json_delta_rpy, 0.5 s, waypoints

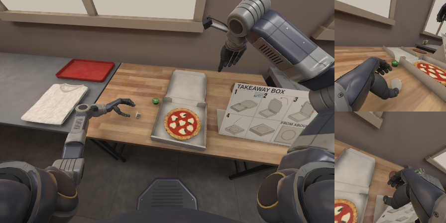R 574 -239 344, 0 0 -100, 86 -51 0, 36, tips 15 22 124, 21 72 126, 4 72 125, -13 73 121, -28 75 109. L 543 227 60, -10 -79 -60, -90 33 -28, 57, tips 15 -11 124, 21 -83 126, 4 -83 125, -13 -83 122, -28 -85 109. Base. Head 0 54. Camera 107 0 647, 59 0 -81, 0 -100 0

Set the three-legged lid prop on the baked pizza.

{"right": {"position": {"x": -0.1, "y": -0.2, "z": 0.0}, "thumb": {"thumb_x": 0.1, "thumb_y": -0.3, "thumb_z": 0.1}, "index": {"index_x": 0.0, "index_y": -0.2, "index_z": -0.3}, "middle": {"middle_x": 0.0, "middle_y": 0.2, "middle_z": 0.1}, "ring": {"ring_x": 0.0, "ring_y": -0.1, "ring_z": 0.0}, "little": {"little_x": 0.1, "little_y": -0.1, "little_z": 0.0}}, "left": {"position": {"x": -9.6, "y": -20.7, "z": -28.9}, "rotation": {"roll": -3.0, "pitch": -4.7, "yaw": 6.8}, "grip": 0.56, "thumb": {"thumb_x": 0.0, "thumb_y": -0.6, "thumb_z": 0.0}, "index": {"index_x": 0.0, "index_y": 1.0, "index_z": 0.0}, "middle": {"middle_x": 0.0, "middle_y": 1.9, "middle_z": 0.0}, "ring": {"ring_x": 0.0, "ring_y": 1.6, "ring_z": 0.0}, "little": {"little_x": 0.0, "little_y": 0.6, "little_z": 0.0}}}
